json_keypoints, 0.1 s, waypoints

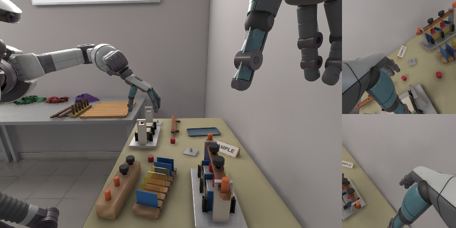R 679 -611 431, 0 0 -100, 100 0 0, 119, tips 21 -14 152, 30 130 154, 6 130 155. L 632 63 199, 0 -1 -100, -90 43 0, 110, tips 21 8 153, 34 -123 155, 9 -123 154. Base. Camera 446 -784 461, 35 88 -32, 93 -37 -2
{"right": {"points": [679.0, -610.6, 551.4, 609.4, -610.8, 431.5, 748.4, -610.8, 431.4], "thumb": [21.3, -13.6, 151.9], "index": [29.9, 129.6, 153.6], "middle": [5.7, 130.3, 154.5]}, "left": {"points": [632.0, 63.4, 318.7, 573.4, 90.8, 198.5, 690.7, 34.3, 198.9], "thumb": [20.8, 7.7, 153.1], "index": [34.2, -123.2, 154.5], "middle": [8.9, -122.6, 154.2]}, "base": [0.0, 0.0, 0.000]}

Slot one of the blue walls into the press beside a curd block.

{"right": {"points": [679.2, -611.1, 550.5, 609.7, -611.1, 430.5, 748.7, -611.0, 430.6], "thumb": [21.2, -13.5, 151.9]}, "left": {"points": [607.0, -39.1, 312.1, 548.6, -12.4, 191.8, 666.6, -65.8, 192.4], "thumb": [20.9, 7.7, 153.1], "index": [34.1, -123.2, 154.6], "middle": [8.9, -122.2, 154.5]}, "base": [0.2, -0.5, 0.000]}
